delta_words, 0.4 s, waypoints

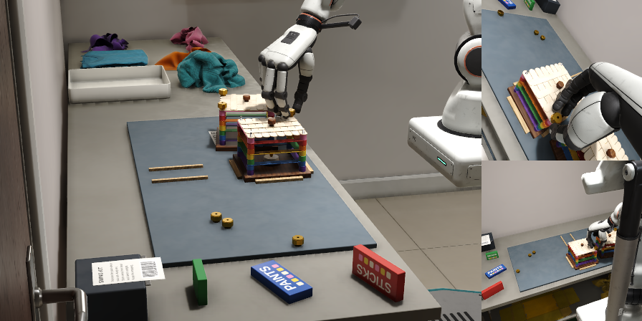R 118 571 1853, 0 100 0, -75 0 -67, 26, tips 21 43 176, 33 90 178, 9 90 178, -14 57 94, -30 56 84. Base. Camera 711, 0 36 93, 100 0 0

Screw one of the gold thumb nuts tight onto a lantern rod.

R left 1 down 1 ccw 47 close 1t500500500i500501500m500500500r500500500l500500500 B500500500
